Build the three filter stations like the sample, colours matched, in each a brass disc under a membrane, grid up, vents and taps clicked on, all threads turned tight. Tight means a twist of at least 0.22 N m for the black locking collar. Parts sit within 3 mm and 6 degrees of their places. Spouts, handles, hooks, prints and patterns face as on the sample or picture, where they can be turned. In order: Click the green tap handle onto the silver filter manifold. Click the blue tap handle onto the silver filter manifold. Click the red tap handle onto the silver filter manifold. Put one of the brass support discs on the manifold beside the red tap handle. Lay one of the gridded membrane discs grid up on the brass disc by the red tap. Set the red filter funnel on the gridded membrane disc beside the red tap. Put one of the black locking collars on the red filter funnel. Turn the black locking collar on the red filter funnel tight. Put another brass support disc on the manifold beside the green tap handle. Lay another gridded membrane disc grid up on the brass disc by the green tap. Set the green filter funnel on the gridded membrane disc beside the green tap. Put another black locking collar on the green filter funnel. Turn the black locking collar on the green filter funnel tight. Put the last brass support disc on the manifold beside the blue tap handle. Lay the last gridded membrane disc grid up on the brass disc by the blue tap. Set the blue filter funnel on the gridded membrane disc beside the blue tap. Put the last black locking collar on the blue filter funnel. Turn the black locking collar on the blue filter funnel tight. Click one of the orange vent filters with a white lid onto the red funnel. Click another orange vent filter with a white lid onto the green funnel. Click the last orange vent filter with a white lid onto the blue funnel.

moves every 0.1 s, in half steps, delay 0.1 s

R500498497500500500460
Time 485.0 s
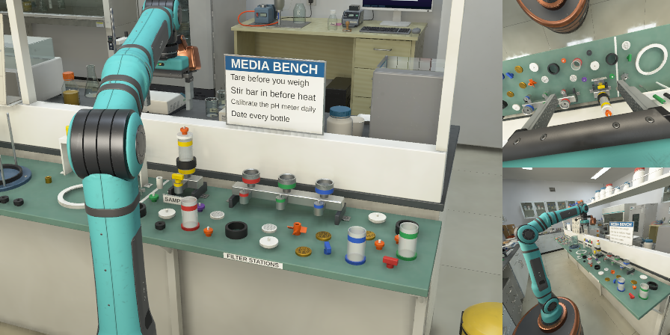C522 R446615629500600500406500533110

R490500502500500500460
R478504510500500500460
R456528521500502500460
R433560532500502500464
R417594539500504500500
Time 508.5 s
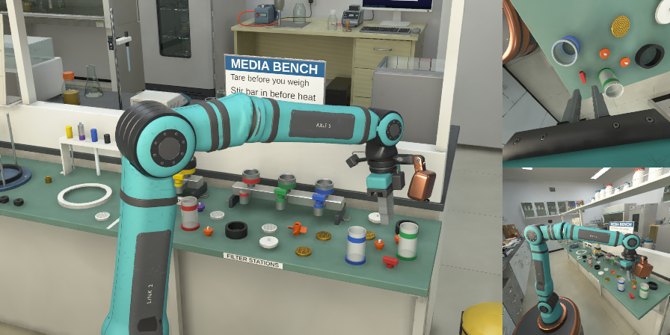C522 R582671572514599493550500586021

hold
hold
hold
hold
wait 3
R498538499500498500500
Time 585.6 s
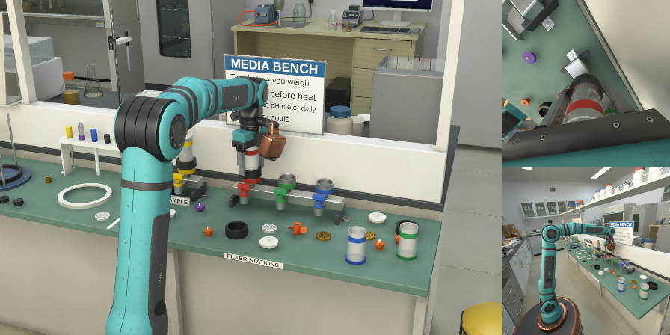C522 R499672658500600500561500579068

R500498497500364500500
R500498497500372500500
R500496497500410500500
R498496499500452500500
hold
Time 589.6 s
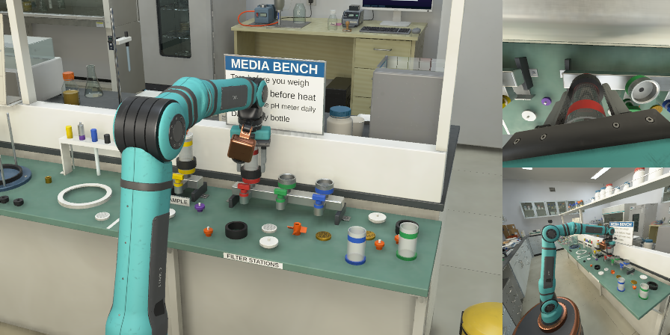C522 R499672658500600500599500489059

hold
hold
R500498500500508500511
hold
hold
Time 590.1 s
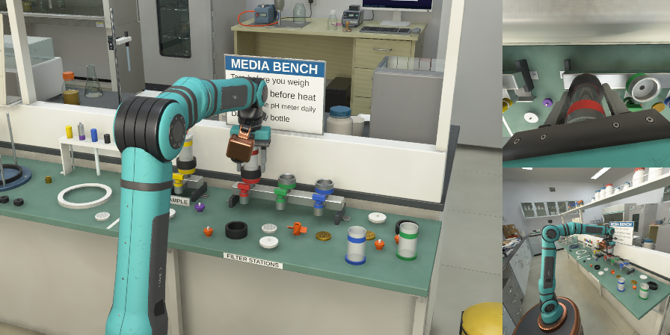C522 R499672658500600500599500485068

R500496497
hold
hold
hold
R498494499
R498468499
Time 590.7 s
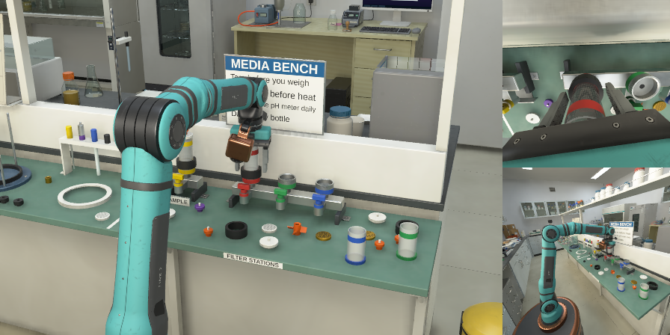C522 R499672658500600500599500483070

R498434499
R498392499
R500364497
R501350496
R506356492
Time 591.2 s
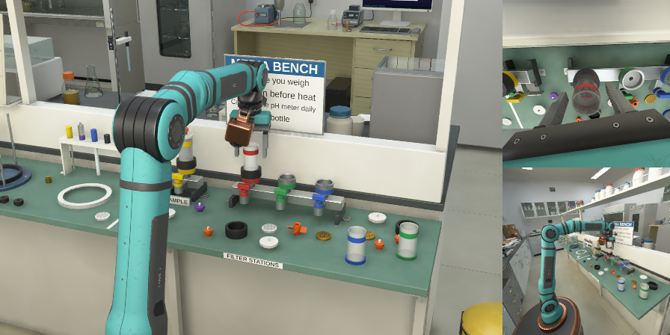C522 R499658658500600500599500483070

R521388476
R536430457
R558486432500502500500
R575528415
R587558401500504500500
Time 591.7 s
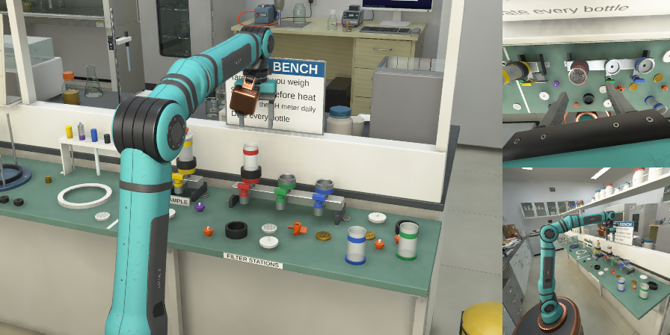C522 R504637652500600500599500483070

R591572399500504500500
R590576398500506500500
R588578399
R588578399500506497500
R588580399500506497500
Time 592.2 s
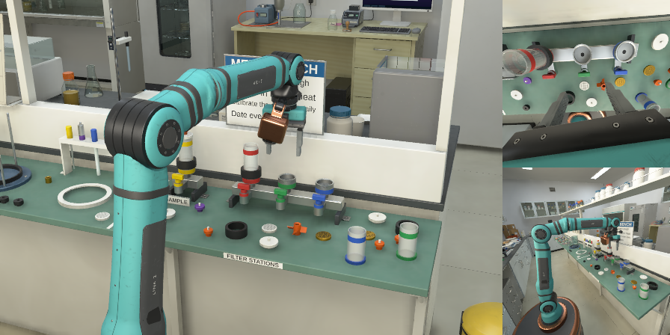C522 R523652632499600500598501480070

R587584401498508499500
R583590405498506499500
R574600416498506499500
R560606430
R539596454498504499500
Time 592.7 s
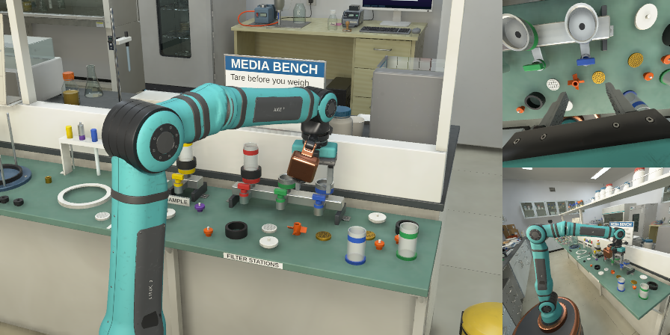C522 R542671612499600500597501476070

R519576474
R506546490
hold
hold
R497498500
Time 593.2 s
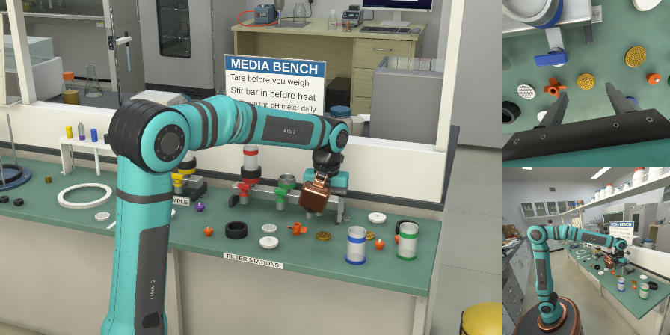C522 R547686606500600500597500474070

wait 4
R497496500
hold
hold
R497496500500500500480
hold
hold
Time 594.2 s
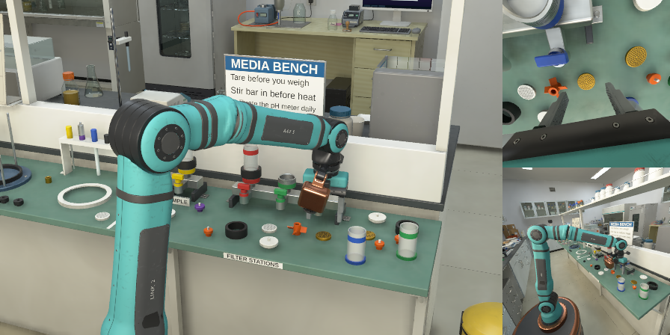C522 R547686607500600499597500474059

hold
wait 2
R497524497
R497546497
R497558497
R497548497
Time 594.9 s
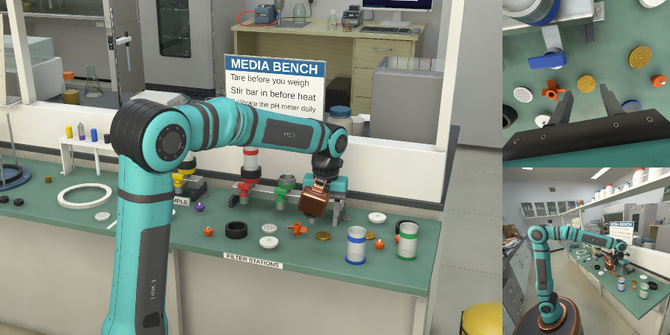C522 R547690606500600499597500474050

R497532497
R498520499501500498500
R498516499
R498514499
hold
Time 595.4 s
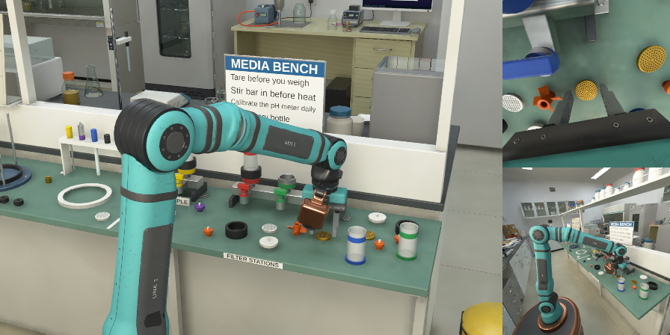C522 R547697606500600500597500474050

R498502499
hold
hold
R498498499500500500485
hold
hold
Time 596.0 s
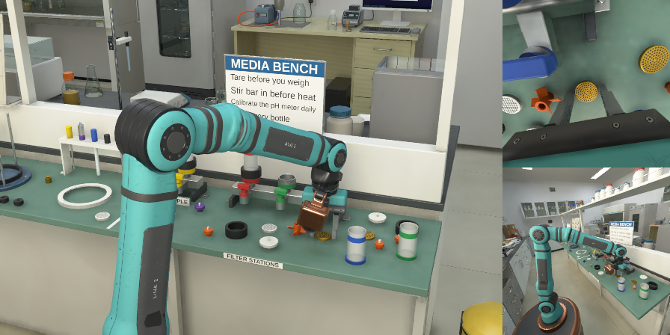C522 R547698606500600500597500474041

hold
R497498500500500500493
R497498500500500500504
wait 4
R498468499
R498434499
R497396500
R493376505500496500500
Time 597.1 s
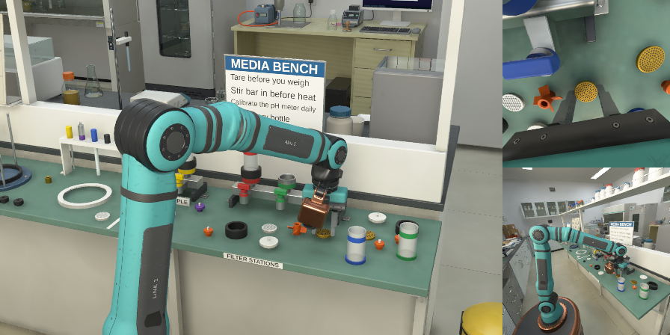C522 R547695606500600500597500474040

R485376524500484500500
R474386546500468500500
R458406577500448500500
R444426602500432500500
R434446620500422500500
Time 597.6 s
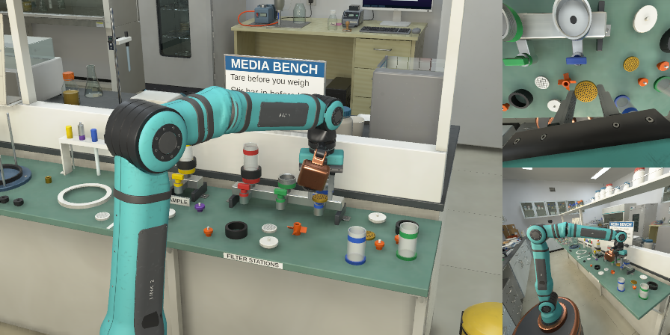C522 R544671613500600500599500489040

R431462628502416501500
R429476629502416501500
R433488622502420501500
R445504598502438501500
R463516568503456500500
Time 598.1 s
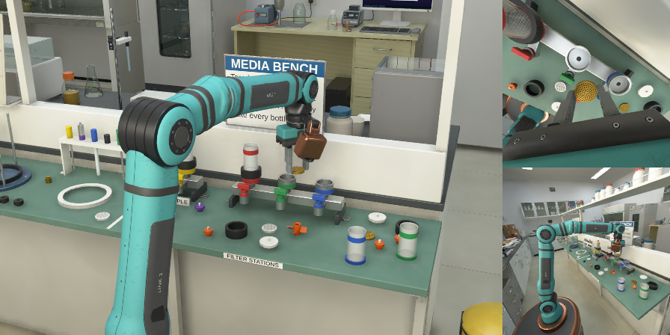C522 R530663639500600499589500546040

R480514536503476500500
R491508513
hold
hold
R498498499
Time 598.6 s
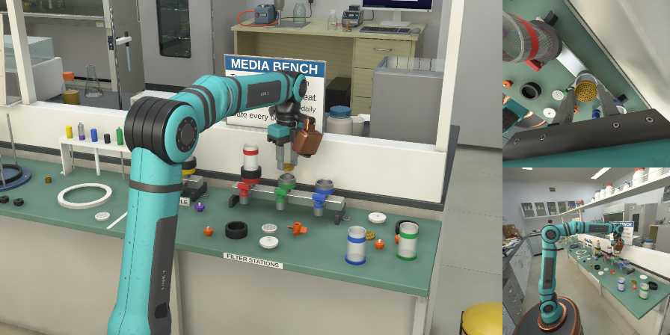C522 R525666648500600500577500563040

hold
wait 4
R498512499
R501526498
R501532498
R501528498
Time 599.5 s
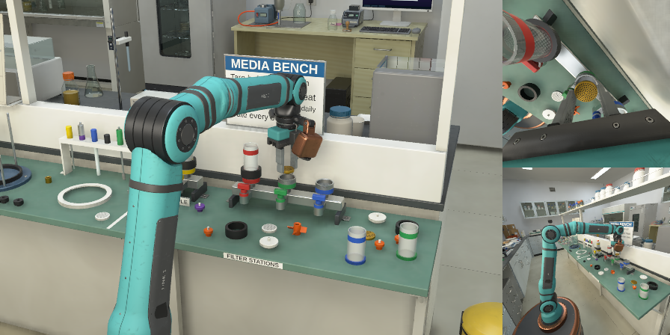C522 R525668648500600500578500563040

R498522499
R497518497
hold
R498504499
hold
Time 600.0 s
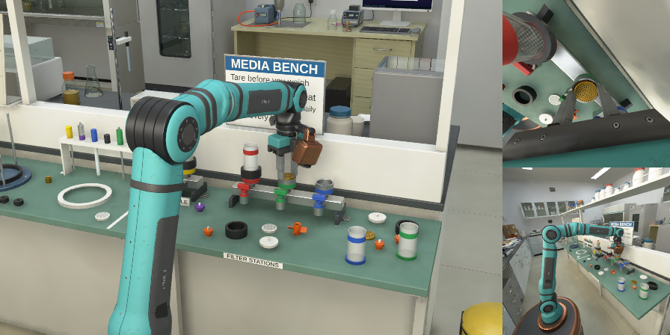C522 R525673648500600500578500563040

hold
R498500499500500500510
hold
hold
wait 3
R497474497
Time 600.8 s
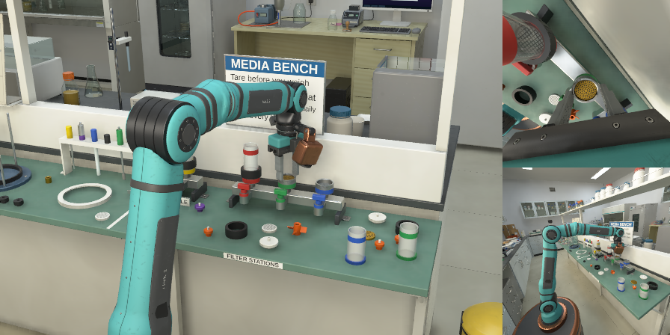C522 R525673648500600500578500563050

R494450492500504500500
R486440473500516500500
R474452447500532500500
R461486414500550500500
R447510389500564500500
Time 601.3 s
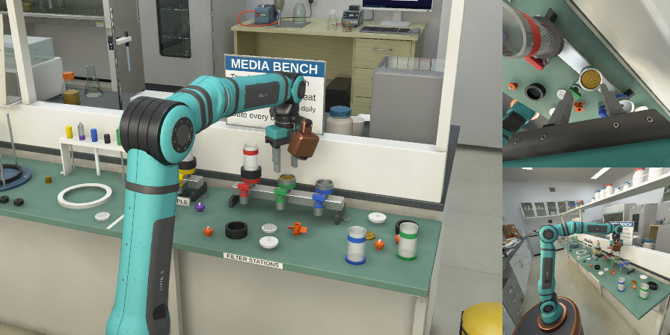C522 R523665643500600500584500554050

R444530381500570500500
R447542386500566500500
R457566411500552500500
R471586436500536500500
R483588464500522500500
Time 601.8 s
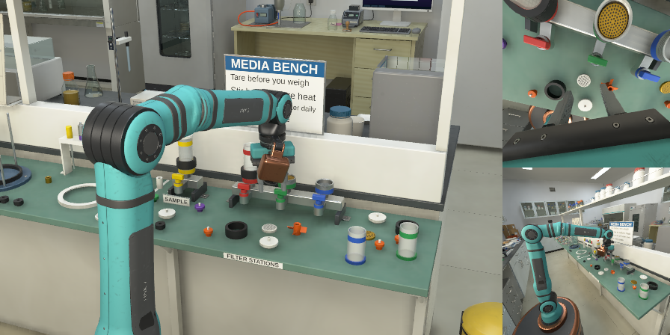C522 R513674621500600501599500512050

R491574482
R497544492
R498520496
hold
hold
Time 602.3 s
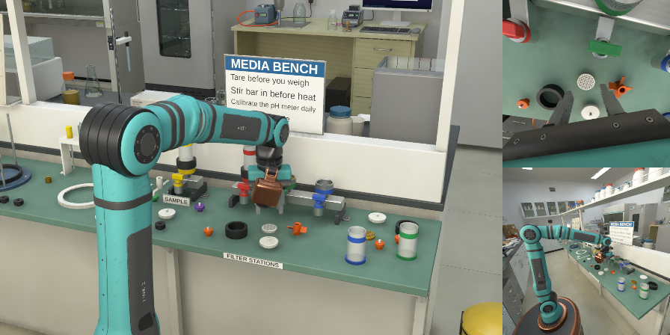C522 R511686617500600501600500505050

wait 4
R498522499
R497544500
R497556500
R498548499
R498532499500500500500
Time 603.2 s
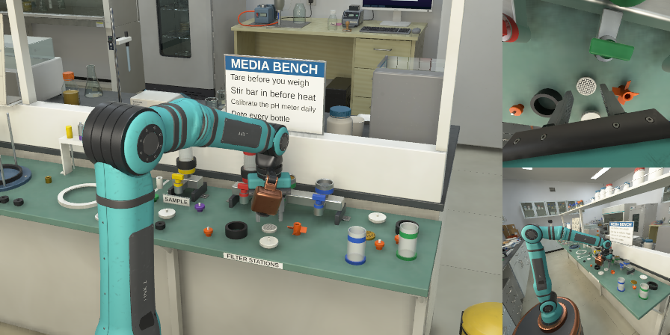C522 R511693618500600500600500505050

R500520497
R498516499
R498514499
hold
hold
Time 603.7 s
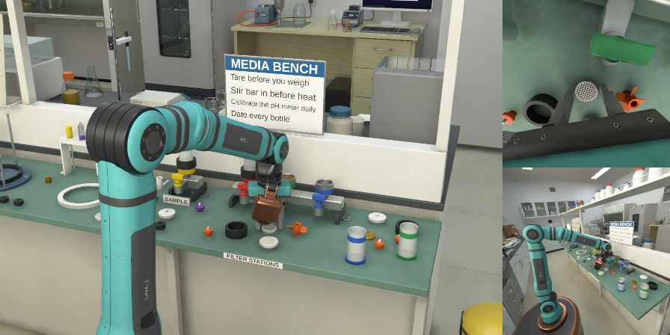C522 R511698618500600500600500505050

hold
hold
R498498499500500500487
hold
hold
hold
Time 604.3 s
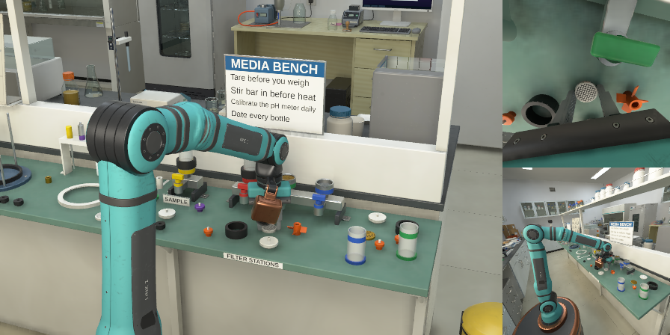C522 R511698618500600500600500505040

hold
R500498500500500500496
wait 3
R500466497
R498430499
R500386500500498500500
R500364506500496500500
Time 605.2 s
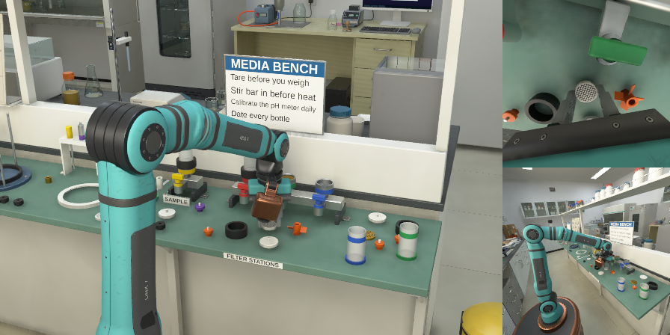C522 R512694618500600500600500505040

R509364523500486500500
R521382547500472500500
R538412579500452500500
R550436608500436500500
R555456623500428500500
